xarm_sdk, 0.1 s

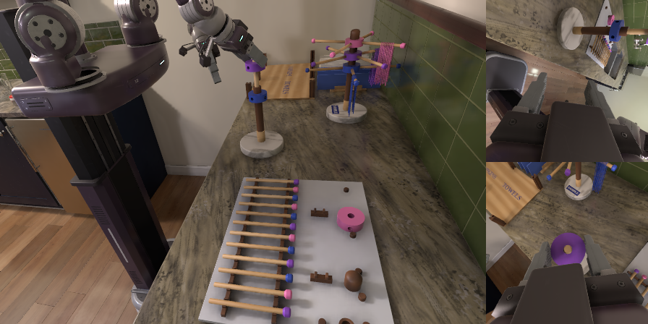R 433 72 298, 48 52 -71, 73 -68 0, 57. L 257 266 203, 38 -67 -64, 12 -65 75, 66. Base. Camera 537 -739 508, -18 80 -57, 98 14 -11
right.set_servo_cartesian([433.4, 72.3, 297.7, -179.9, -45.1, 46.7])
right.set_gripper_position(515)
left.set_servo_cartesian([257.0, 266.0, 203.3, 130.8, -9.6, 21.2])
left.set_gripper_position(597)
base.move(0.0, 0.0, 0.0)

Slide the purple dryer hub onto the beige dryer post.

right.set_servo_cartesian([433.8, 71.7, 265.9, -180.0, -45.2, 46.7])
right.set_gripper_position(426)
left.set_servo_cartesian([257.3, 266.3, 203.2, 130.8, -9.6, 21.2])
base.move(0.1, 0.1, 0.0)
